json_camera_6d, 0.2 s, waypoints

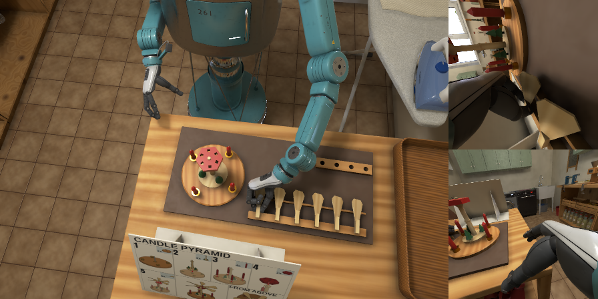R -193 -157 1066, 58 68 44, -64 72 -28, 96, tips 15 -12 123, 21 106 124, 4 106 125. L 107 188 982, -7 93 35, 98 12 -13, 0, tips 15 -34 125, 16 -56 126, 6 -43 72. Base. Camera 1034, -3 -33 -94
{"right": {"position": [-0.193, -0.157, 1.066], "rotation": [0.506, 0.120, -0.854, -0.638, 0.719, -0.276], "gripper": 0.096, "thumb": [0.015, -0.012, 0.123], "index": [0.021, 0.106, 0.124], "middle": [0.004, 0.106, 0.125]}, "left": {"position": [0.107, 0.188, 0.982], "rotation": [0.164, -0.335, 0.928, 0.984, 0.121, -0.130], "gripper": 0.000, "thumb": [0.015, -0.034, 0.125], "index": [0.016, -0.056, 0.126], "middle": [0.006, -0.043, 0.072]}, "base": [0.000, 0.000, 0.000]}

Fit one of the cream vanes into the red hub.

{"right": {"position": [-0.193, -0.156, 1.066], "rotation": [0.506, 0.120, -0.854, -0.638, 0.719, -0.276], "gripper": 0.096, "thumb": [0.015, -0.012, 0.123], "index": [0.021, 0.106, 0.124], "middle": [0.004, 0.106, 0.125]}, "left": {"position": [0.108, 0.186, 0.973], "rotation": [0.164, -0.337, 0.927, 0.984, 0.117, -0.132], "gripper": 0.001, "thumb": [0.016, -0.049, 0.120], "index": [0.019, -0.042, 0.121], "middle": [0.006, -0.043, 0.069]}, "base": [0.000, 0.000, 0.000]}
